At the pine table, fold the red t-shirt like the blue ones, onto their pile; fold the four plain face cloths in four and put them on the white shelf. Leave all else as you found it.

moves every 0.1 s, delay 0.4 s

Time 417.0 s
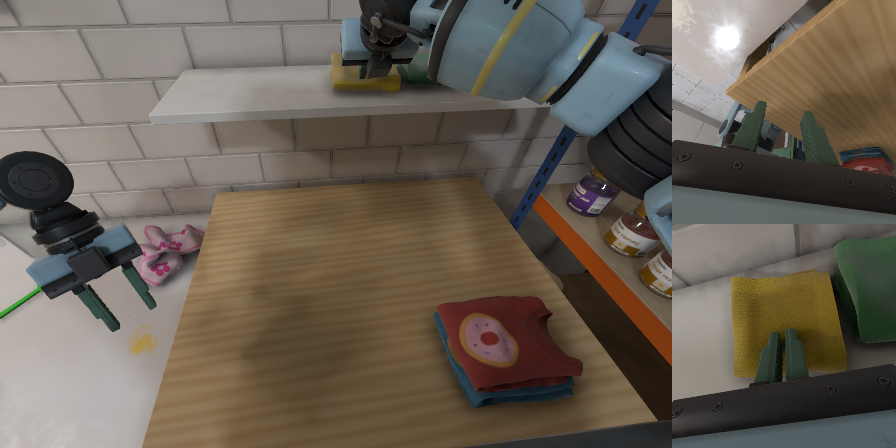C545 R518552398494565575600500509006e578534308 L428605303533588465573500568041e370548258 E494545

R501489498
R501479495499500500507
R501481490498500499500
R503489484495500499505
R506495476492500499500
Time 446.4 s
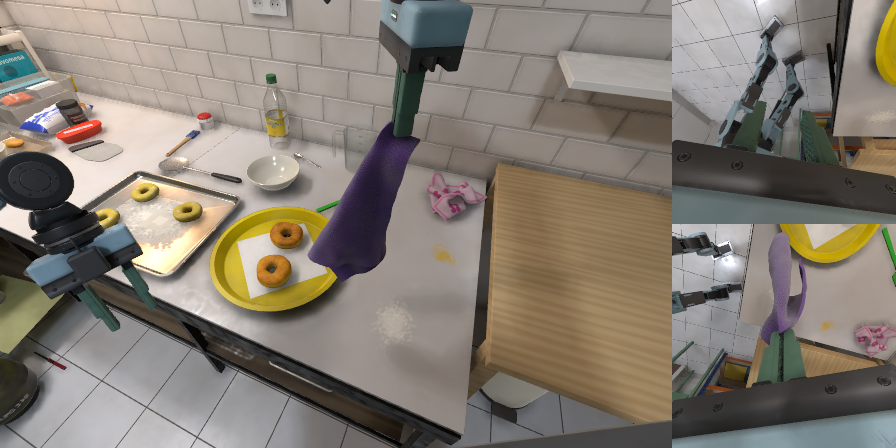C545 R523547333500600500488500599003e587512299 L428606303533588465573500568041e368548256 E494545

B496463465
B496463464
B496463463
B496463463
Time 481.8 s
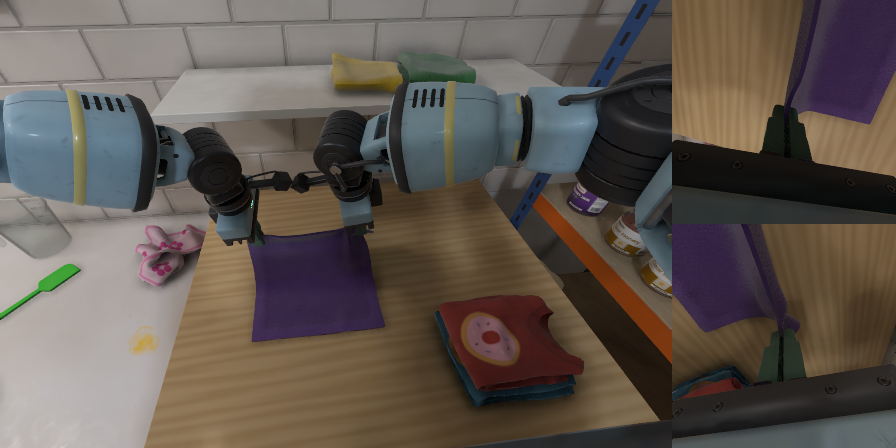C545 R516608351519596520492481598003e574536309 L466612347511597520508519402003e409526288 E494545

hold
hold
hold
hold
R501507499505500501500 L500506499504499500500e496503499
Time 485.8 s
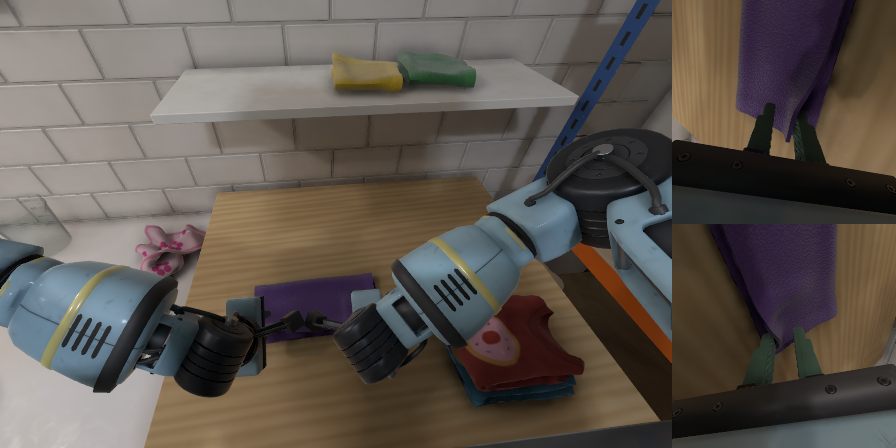C545 R520637320511580559491442581023e575551310 L469636317504581559509558419022e401552288 E494545

R502486489497499501500 L500487483497500500500
R503478494494499502503 L499480484495501500504
R505474496492500502500 L499478485493502499500e493478495
R506474497491500502500 L499479486492503500503e493476495
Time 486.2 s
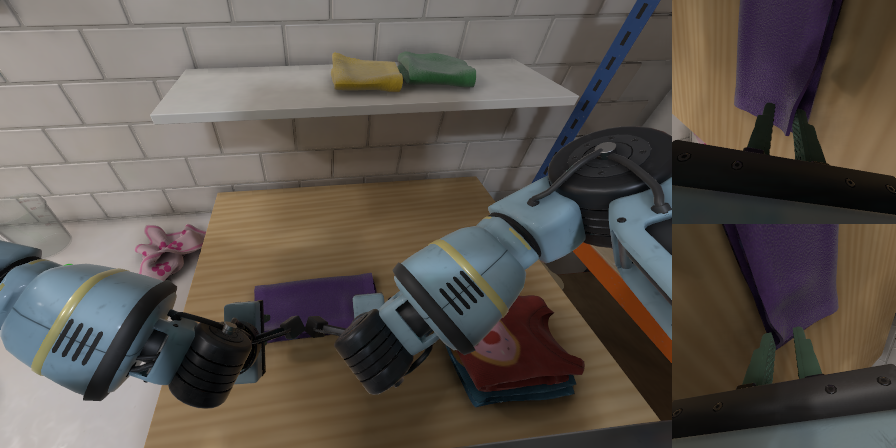C545 R521635316511580559491442581023e575551310 L470635313504581559509558419022e401552288 E494545

R506474499491501503500 L499482491493505502500e495477496
R507475500492504504500 L500486497494508503503e498479496
R509475503493508505500 L500488499495511505500
R510475507495512506503 L499487500495512506503
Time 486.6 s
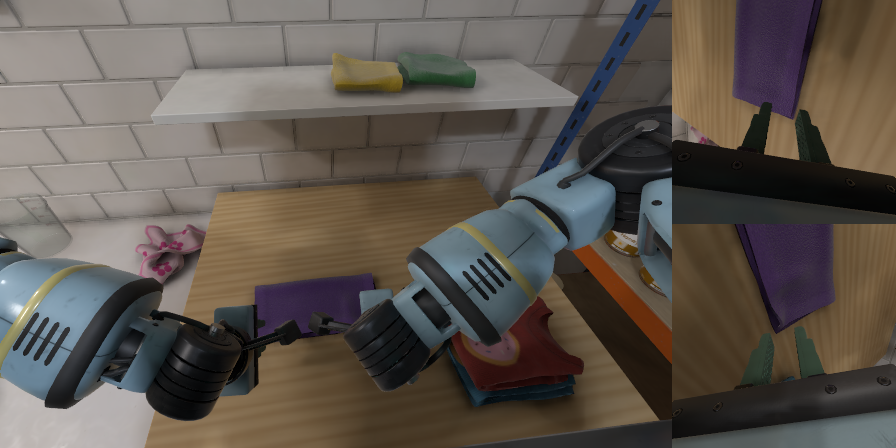C545 R522627313509585553492448585026e580544309 L470628306505585553508553415029e399547286 E494545

R511475512495515506500 L499488500495513507500
R512475516495515507500 L499488501495514507503
R513475521495515507500 L499489501494514507500
R514477525495515507500e520491488 L499491502494514507503
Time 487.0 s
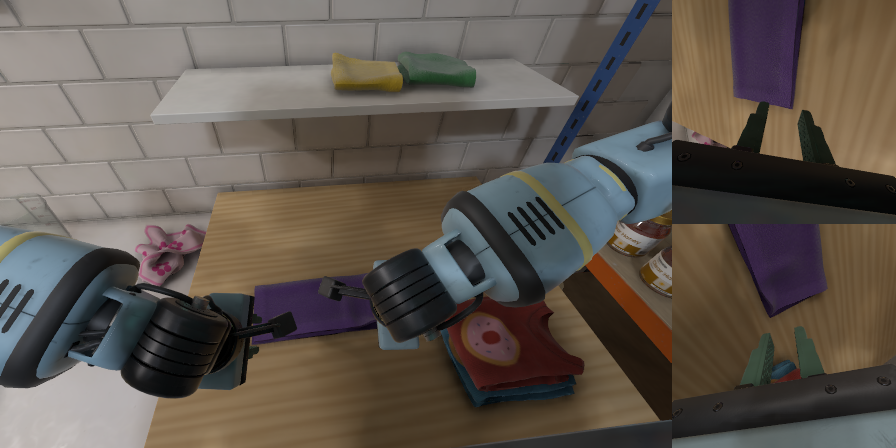C545 R525615313506591542500458591026e591536306 L470620304507589544496545411035e397537284 E494545

R514479530496515506500 L499492504495514507500
R514482532496514506500 L498493505495513507500
R514484533496513506500 L498494506495512506500
R514487534496512506500 L498496506496512505504
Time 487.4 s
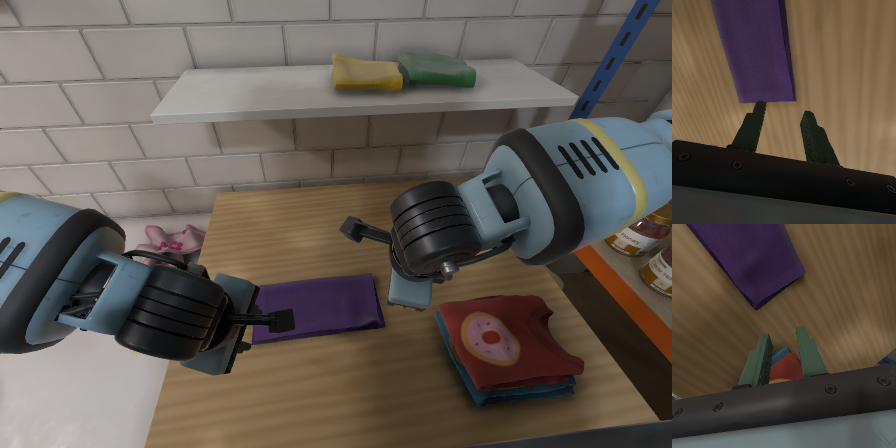C545 R530605320505594533524467591029e602532301 L469615304505593536473536410041e398528283 E494545

R513490534497512505500 L498497507496511505500
R512492534497511505500 L498498508496510505500
R512493533497510504500 L498499509496509505500
R511495530497509504500e496499502 L498500508497508505500
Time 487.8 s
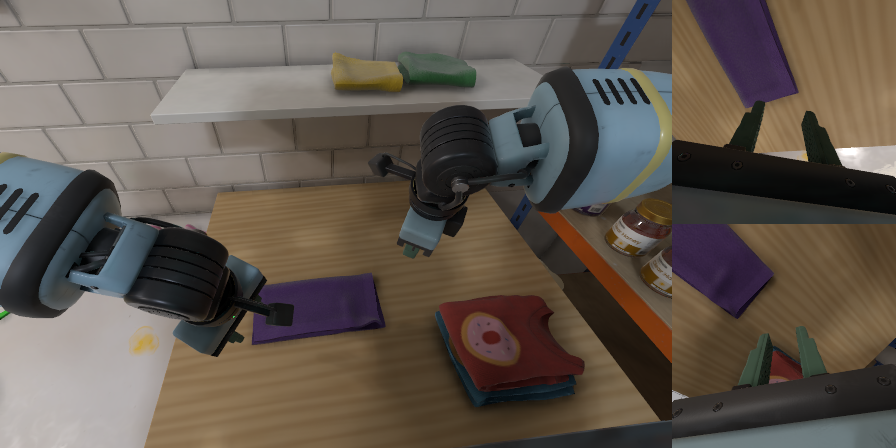C545 R537596333502597526546476585029e608530297 L469612305502596527453525416044e400522282 E494545

R506498518e497498501 L499500505499505503500
R502499507500502501500 L499500502500502501503
L500500500
hold
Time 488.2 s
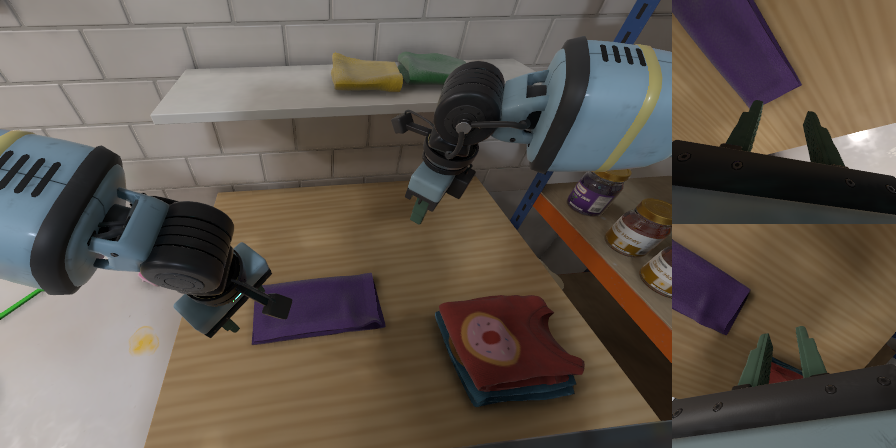C545 R542592348499598521561485577029e609532297 L468611309499598521438516423048e402521283 E494545

hold
hold
L506501504498504500500
L513502508497509500503
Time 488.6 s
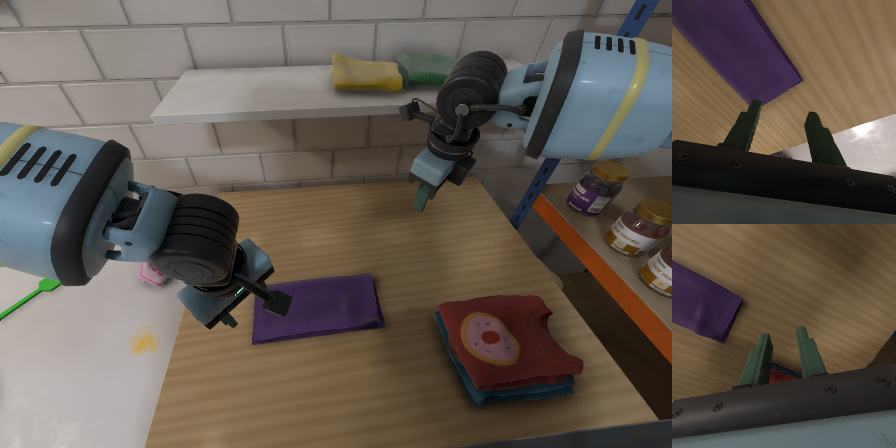C545 R544592353497598519566487574029e608532298 L468611310497598520434513426051e403521284 E494545

L516503510497512501500
L517505511497514501504
L518508512496515501500
L518510512496515501500e519509511
L518513512496516501500
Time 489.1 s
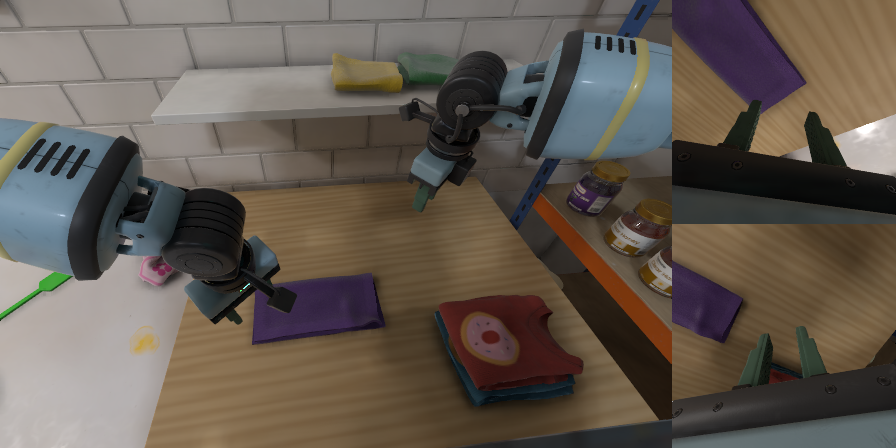C545 R544592353497598519566487574029e608532298 L470612312499598518430512430052e405522285 E494545

L519516512495517502505
L518518512495518502500
L518519511496518501500
L516519510496517501500
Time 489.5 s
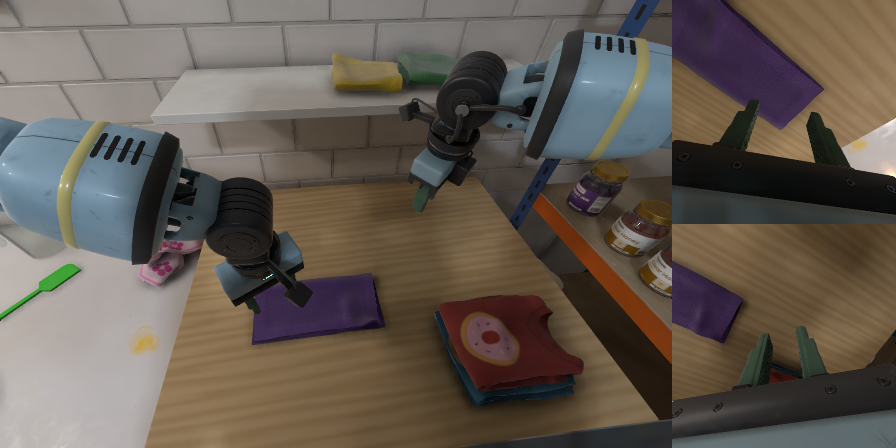C545 R544592353497598519566487574029e608532298 L478615317500599512416507446056e412525289 E494545

L514519509496516501500
L513519509497511500500
L511520508499506500503e518515505
L509521507
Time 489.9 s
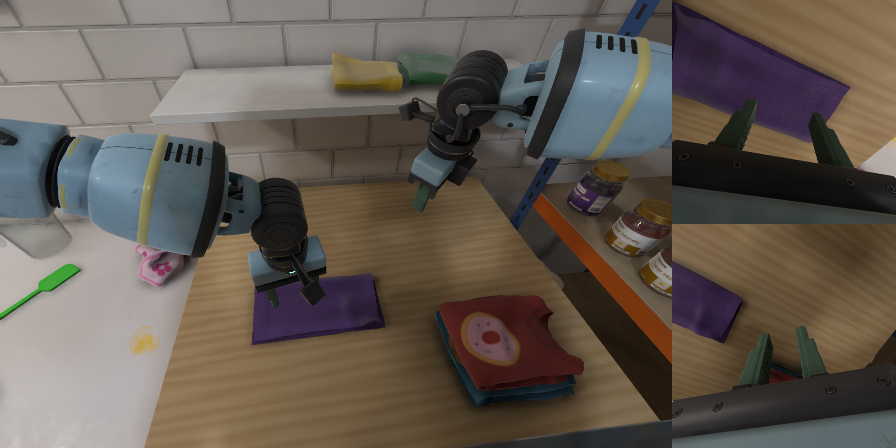C545 R544592353497598519566487574029e608531297 L486622322500600505405502470061e421534294 E494545

L508521505
L505517503
L502512501
L500509501
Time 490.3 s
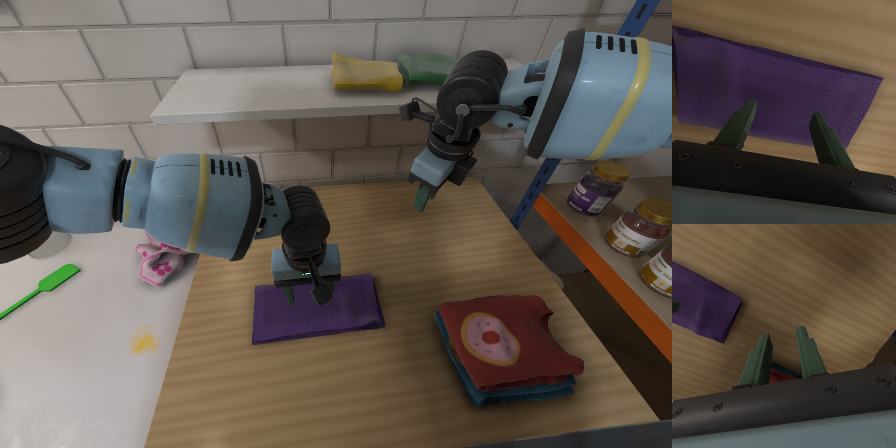C545 R544592353497598519566487574029e608531297 L492631325500600500401500487064e429542297 E494545

L499508500500500500497
L499506500500500500509
hold
hold
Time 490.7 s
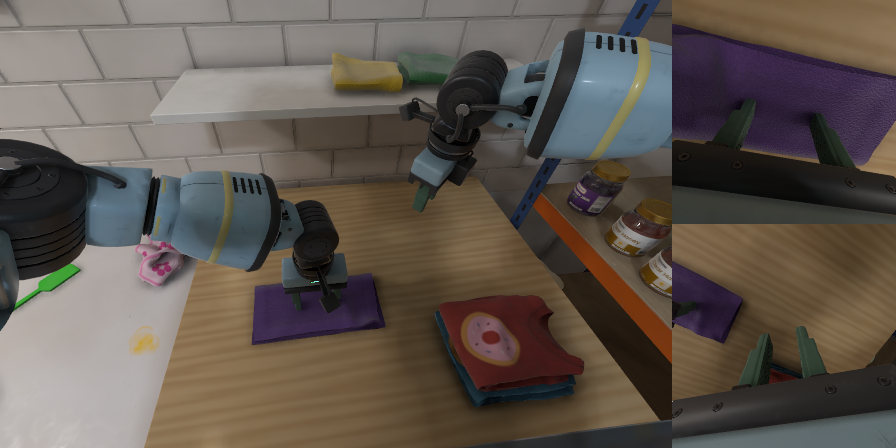C545 R544592353497598519566487574029e608531297 L494638327500600500401500487064e433547298 E494545

hold
hold
hold
L499505500500500500490
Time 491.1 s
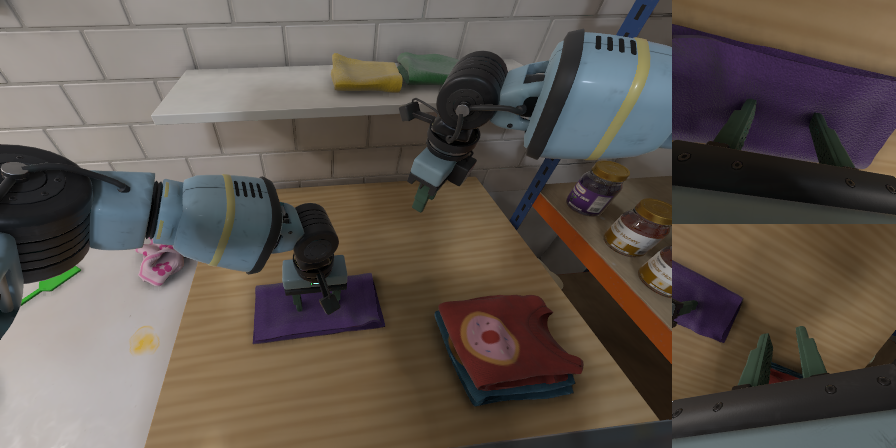C545 R544592353497598519566487574029e608532298 L494639327500600500401500487062e433548298 E494545

L499504500500500500490
L499504500500500501490
L499504500500500501490
hold
L498504499499500500497
hold
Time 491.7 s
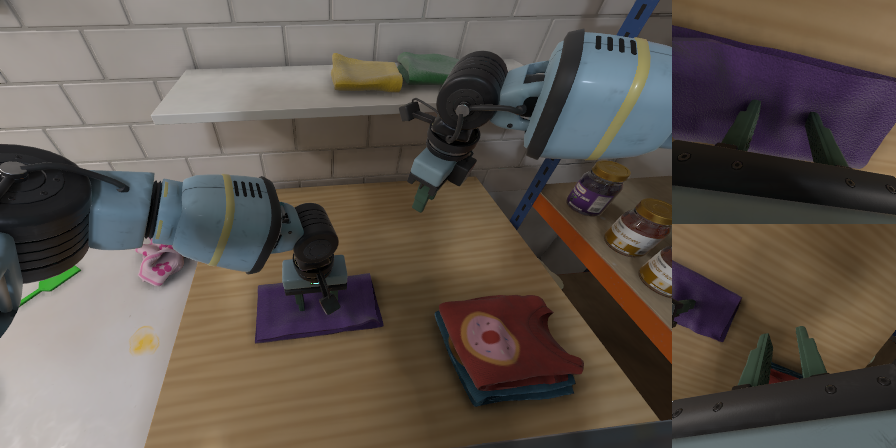C545 R544592353497598519566487574029e608532298 L494639327500600500401501487053e433548298 E494545

L499504500500500500490
hold
hold
hold
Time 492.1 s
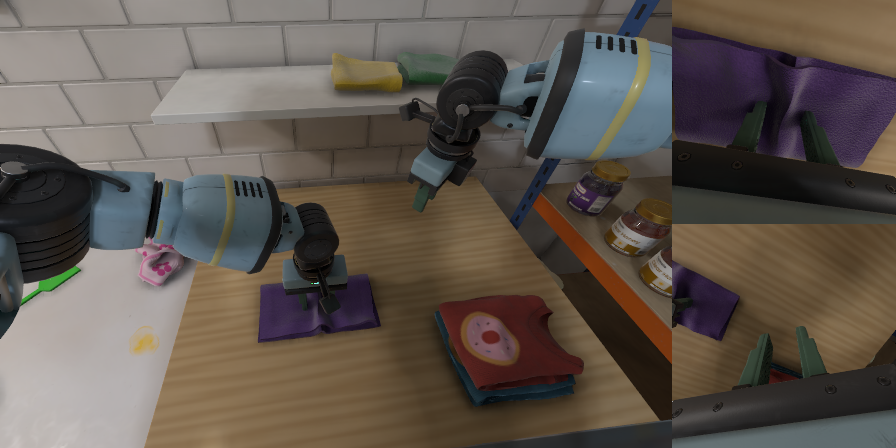C545 R544592353497598519566487574029e608532298 L494639327500600500401500487041e433548298 E494545

L499504499499500501490
hold
L499504499500500500497
hold
R500500500 L499504499500500500490
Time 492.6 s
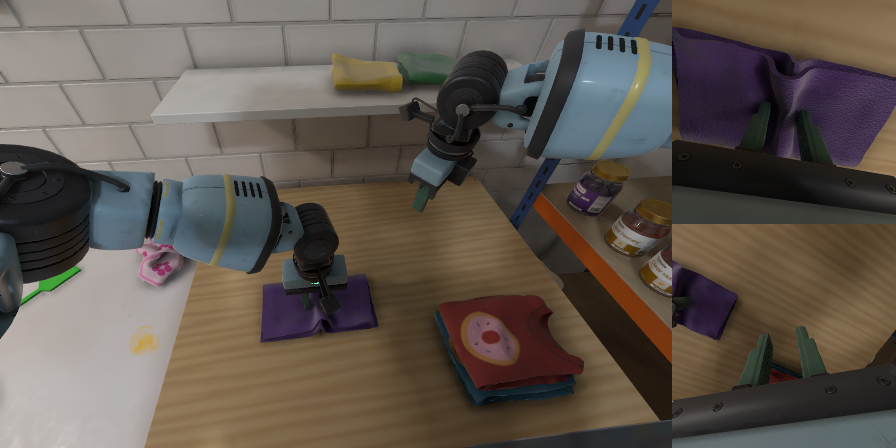C545 R544592353497598519566487574029e608532298 L494639327500600501401501487031e433548298 E494545

hold
L499504499499500500497
hold
L499504499500500500494
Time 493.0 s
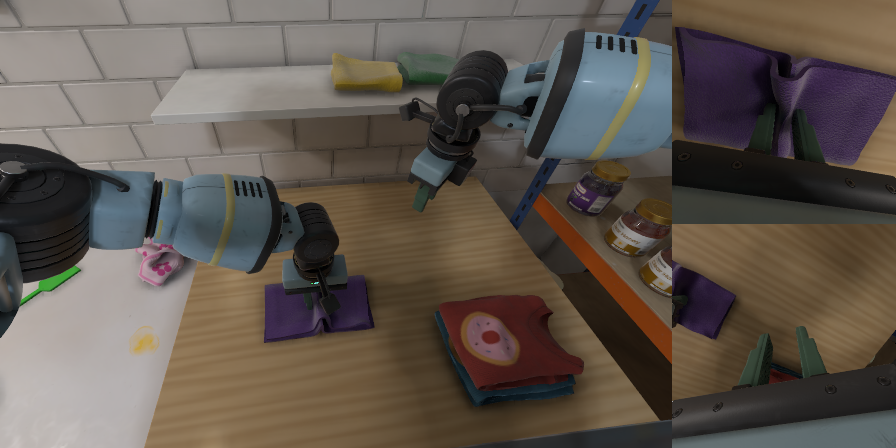C545 R544592353497598519566487574029e608532298 L494639327500600501401500487021e433548298 E494545

L499504499500500500494
L499504499499500500495
L499503499499499500495
hold
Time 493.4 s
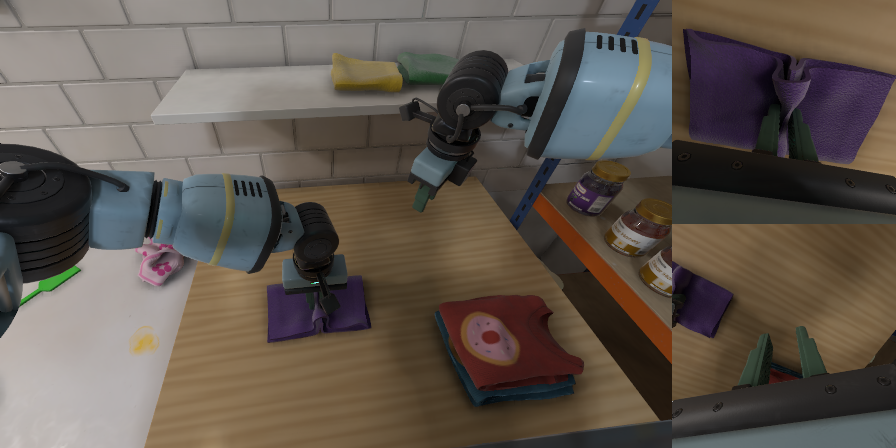C545 R544592353497598519566487574029e608532298 L494639327500600500401500487012e433548298 E494545

hold
L499502499
hold
hold
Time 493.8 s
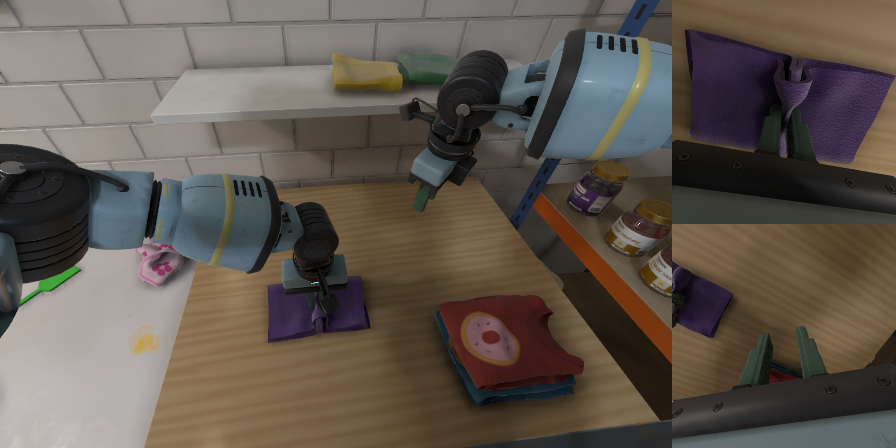C545 R544592353497598519566487574029e608532298 L494639327500600500401500487009e433548298 E494545

L499495500
L499486500e499489500
L500480500e498484499
L500478499
L500476500
L500475500
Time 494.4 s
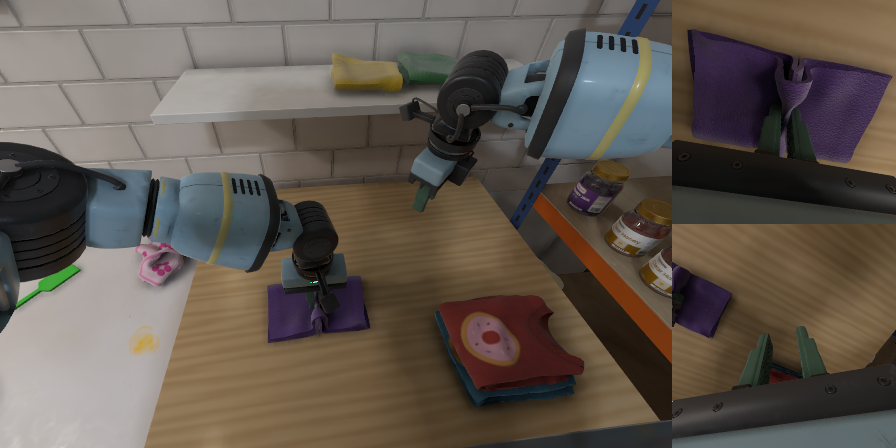C545 R544592353497598519566487574029e608531297 L494637327500600500401500487009e432548298 E494545

L501472500
L500471500e497482497
L500471500e498481497
L500471500
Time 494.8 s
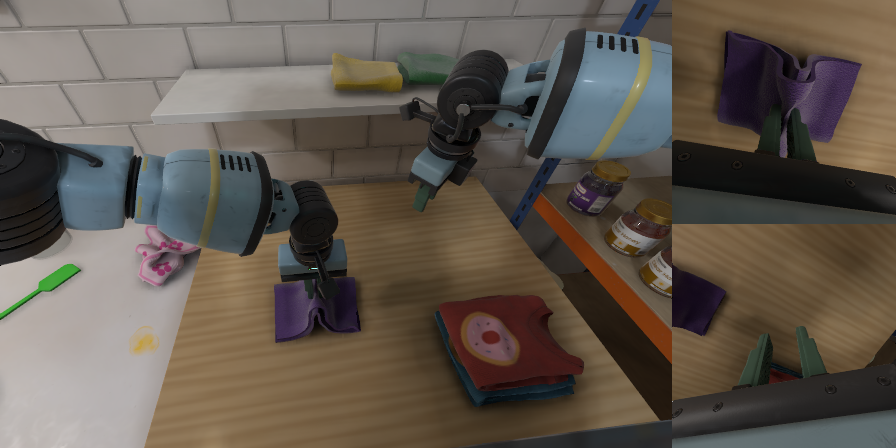C545 R544592353497598519566487574029e608531297 L494627327500600500401500487009e431541297 E494545

L500472500
L500472501
L500476500
L500478500
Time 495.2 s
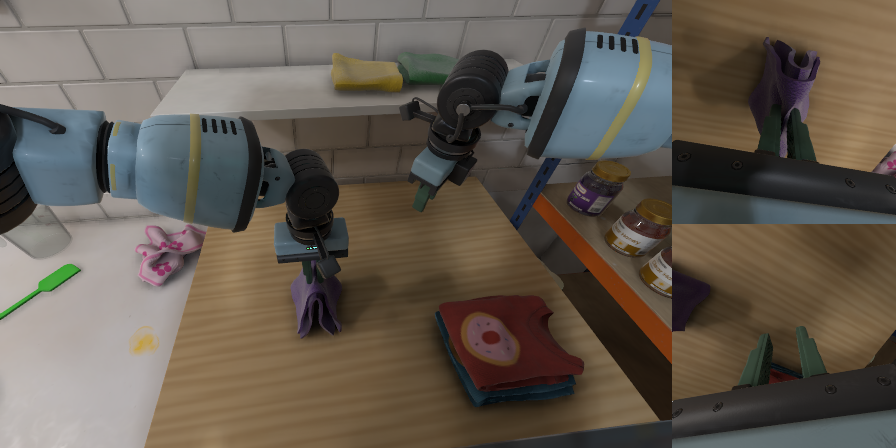C545 R544592353497598519566487574029e608531297 L494614327500600500401500487009e429533296 E494545

L500480500e500487496
L500482500
L500489500
L500498500
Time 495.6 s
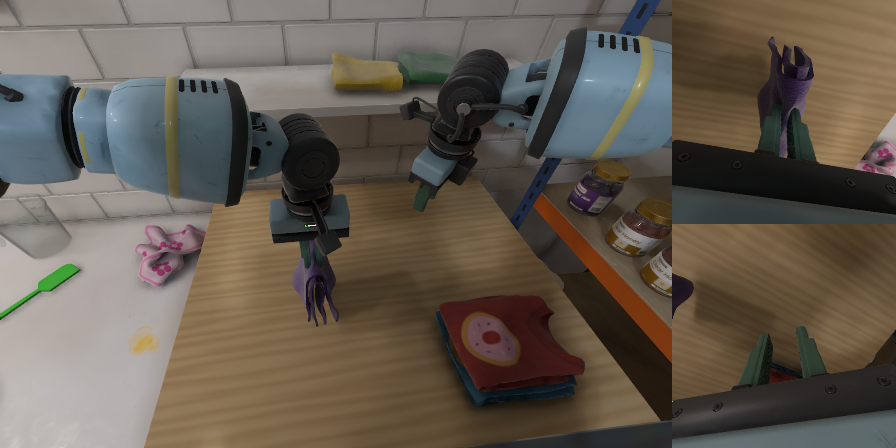C545 R544591352497598519566487574029e608531297 L494603327500600500401500487009e427528294 E494545

hold
hold
hold
hold
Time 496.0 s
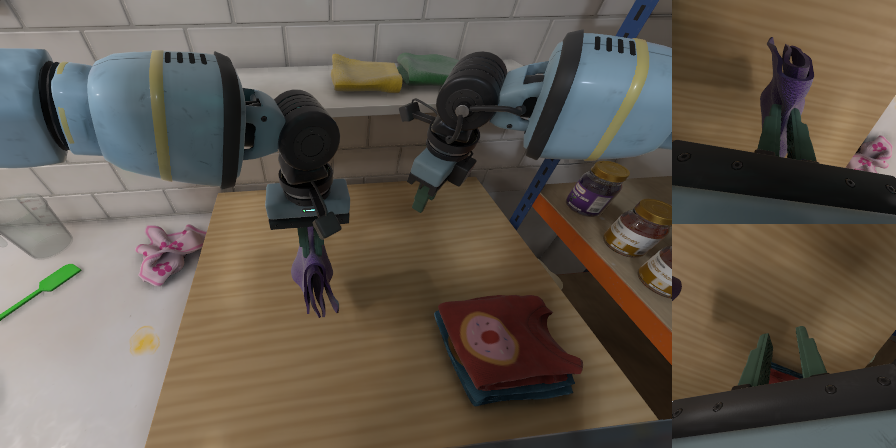C545 R544592353497598519566487574029e608532298 L494597327500600500401500487009e427524293 E494545

hold
hold
hold
hold
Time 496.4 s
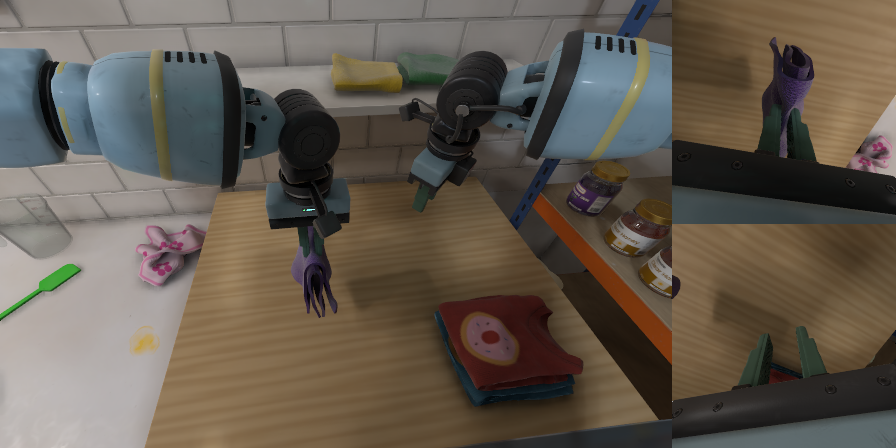C545 R544592353497598519566487574029e608532298 L494597327500600500401500487009e427524293 E494545

hold
hold
hold
hold
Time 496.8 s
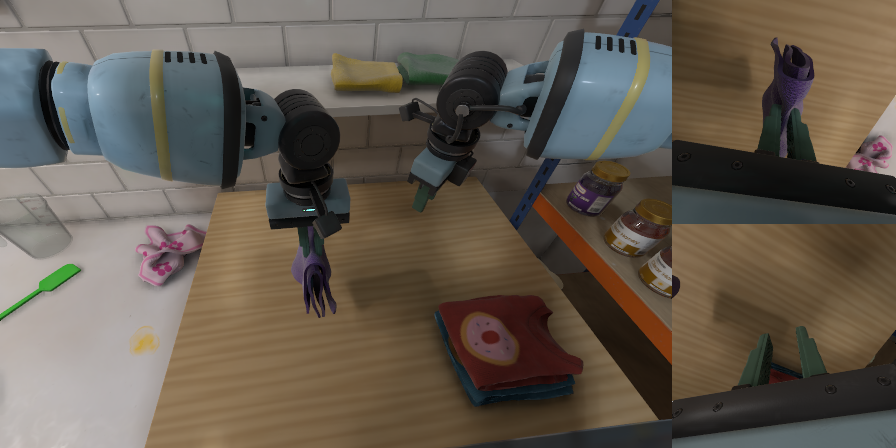C545 R544592353497598519566487574029e608532298 L494597327500600500401500487009e427524293 E494545

hold
hold
hold
hold
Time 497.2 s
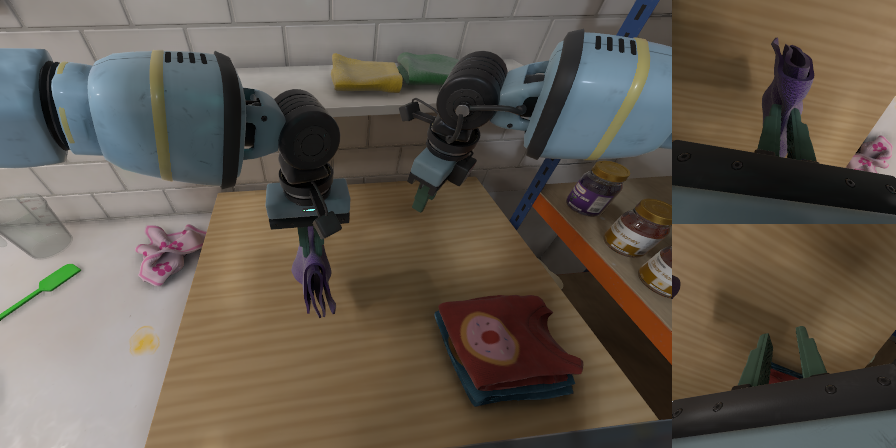C545 R544592353497598519566487574029e608532298 L494597327500600500401500487009e427524293 E494545

hold
hold
hold
hold
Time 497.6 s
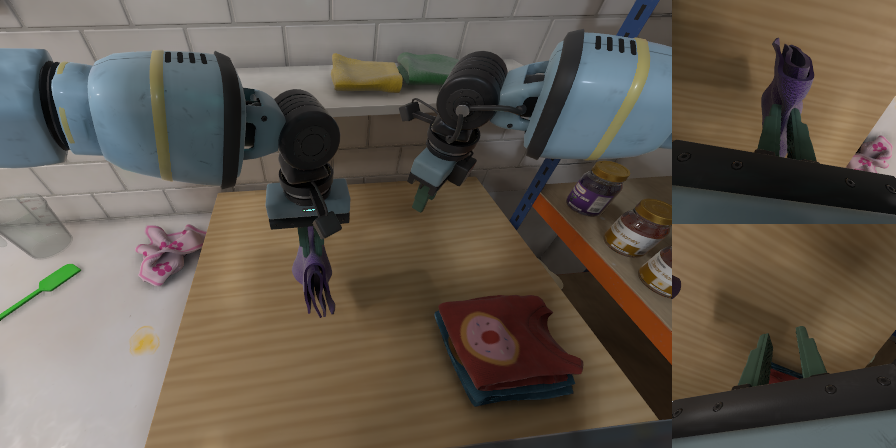C545 R544592353497598519566487574029e608532298 L494597327500600500401500487009e427524293 E494545

hold
hold
hold
hold
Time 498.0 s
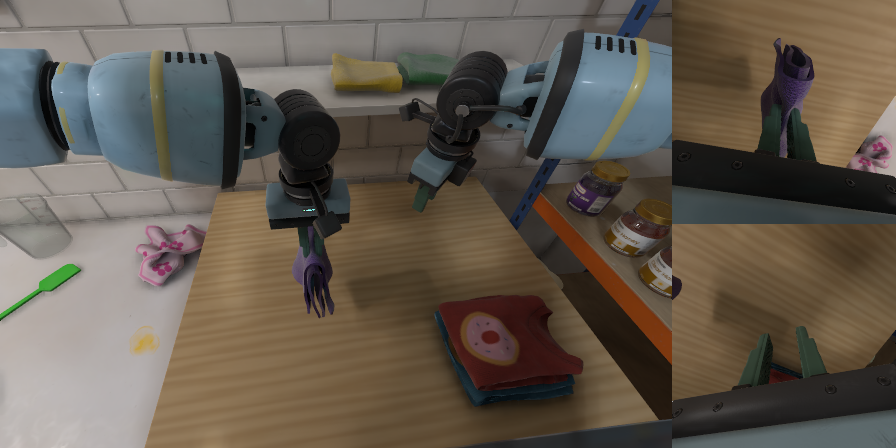C545 R544592353497598519566487574029e608532298 L494597327500600500401500487009e427524293 E494545

hold
L500498500
L498488502502497500500
L495477504504494500500
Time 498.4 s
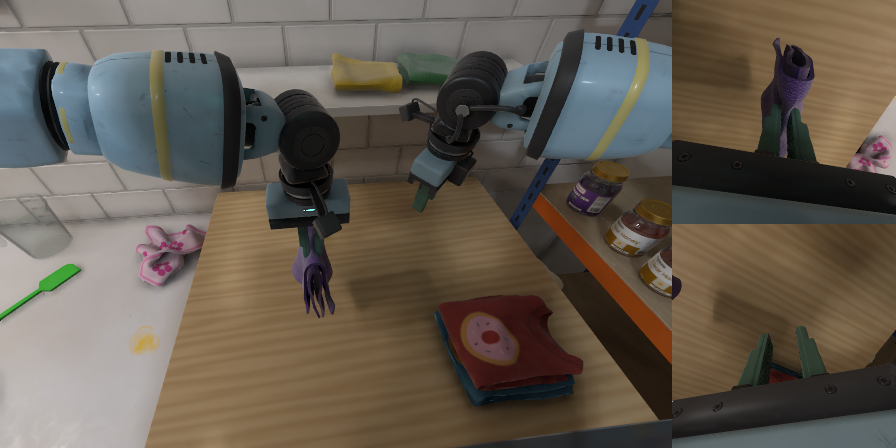C545 R544592353497598519566487574029e608532298 L494597327500600500401500487009e427524293 E494545

L494471505504494500500
L494471506504494500500e494483492
L494471506504493500500e495481491
L494471506504492500500e496482491
L493470506505492500500e495484491
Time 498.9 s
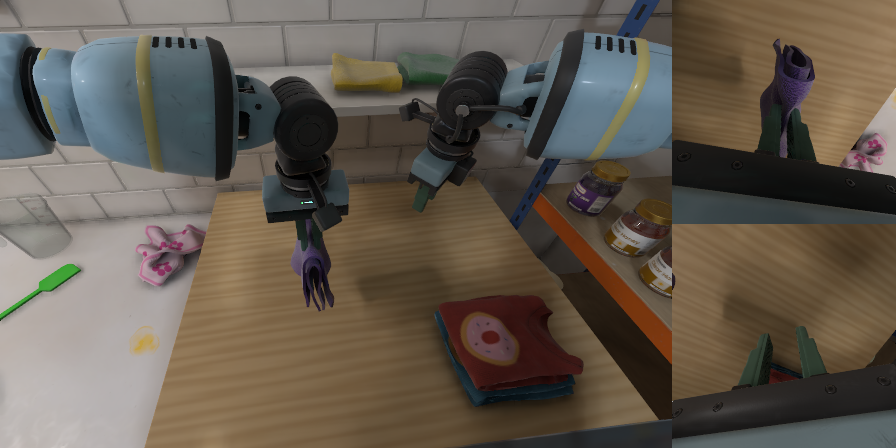C545 R544592353497598519566487574029e608532298 L493592328500600503401501483009e426521292 E494545

L492469507506492499500e496482490
L491471507505492499500
L491470508505491500500
L491469509506490499500
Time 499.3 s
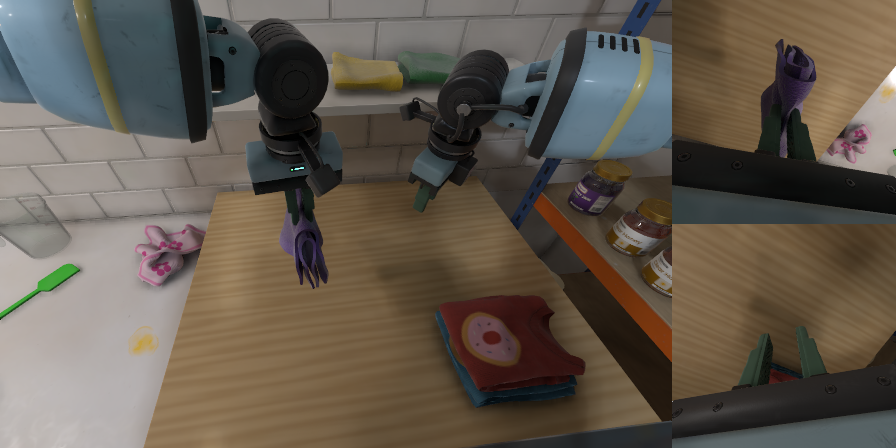C545 R544591352497598519566487574029e608531297 L491579330500600509403502474009e424514288 E494545

L491469509507489498500
L489468509508488497500e493484487
L489467509509487496500e493483486
L488467510509485495500e492485486
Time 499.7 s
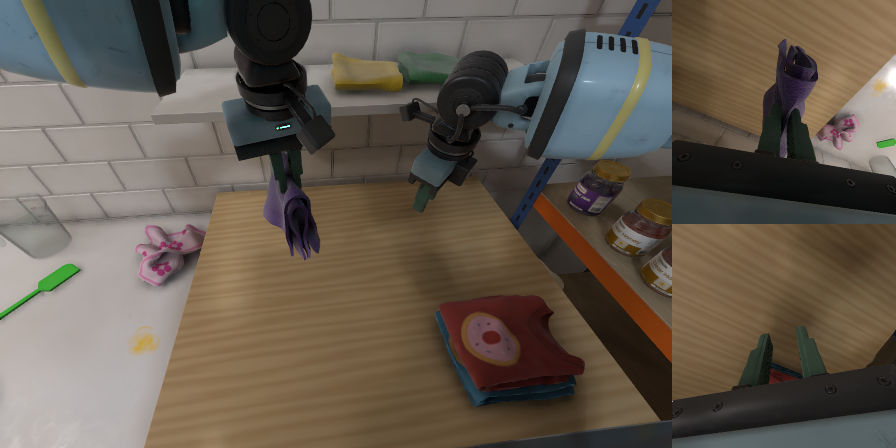C545 R544591353497598519566487574029e608531297 L487566333499599517407505463009e422507284 E494545

L487467511509485494500e493487487
L486467511509485494500e493488487
L485468512510485495500e494488487
L485470513510484495500e496489488
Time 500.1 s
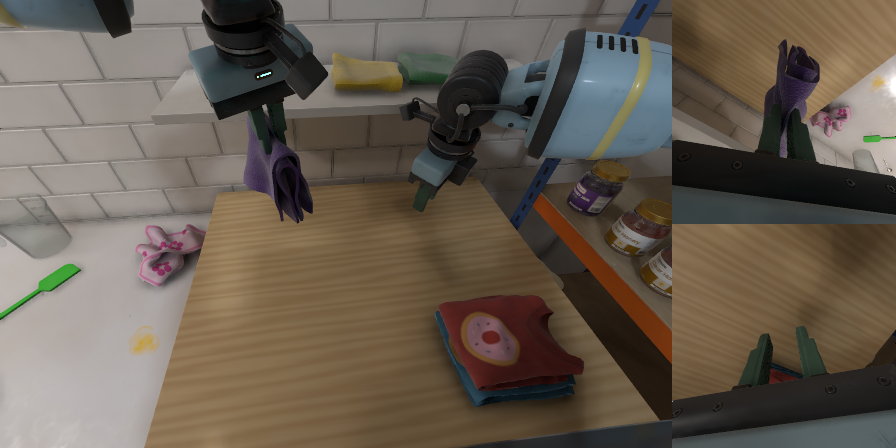C545 R544592353497598519566487574029e608531298 L482552337499596528415514449009e419501279 E494545

L484474514510484494500e495492490
L483479516511485494500e494494491
L483481519511486493500e494496493
L483485522511487492500e493499495
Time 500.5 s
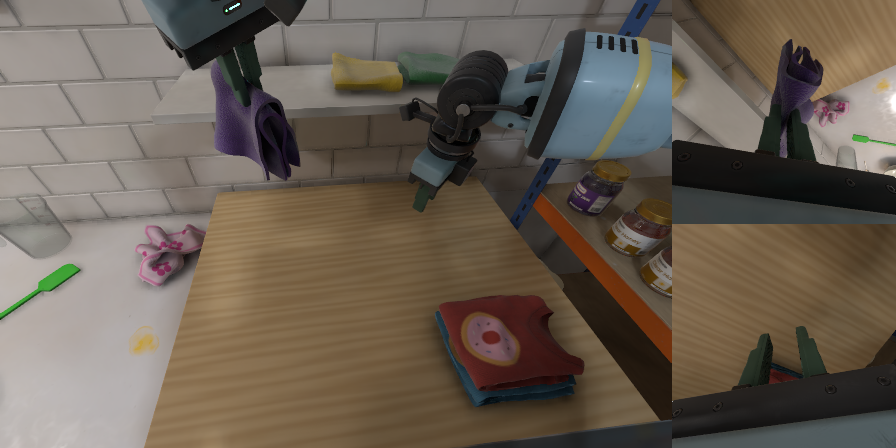C545 R544592353497598519566487574029e608531297 L476538342499591541430529435009e416495273 E494545

L481486525512488491500e492501497
L480488529512488491500e492504500
L480489531511489491500e495505503
L481489533511489491500e498505504
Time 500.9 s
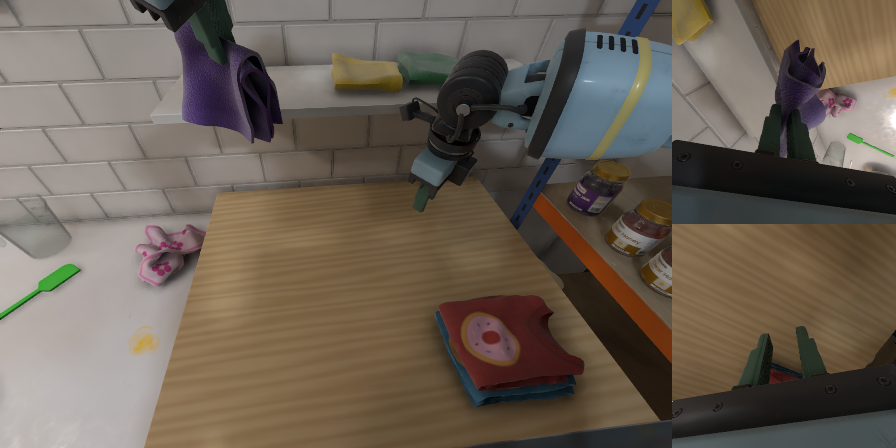C545 R544592353497598519566487574029e608532297 L469528349496584554449545426009e414492270 E494545

L482492534511489491500e500507506
L485494533511490492500e502507507
L487494530510491493500e503506506
L492496518507494495500
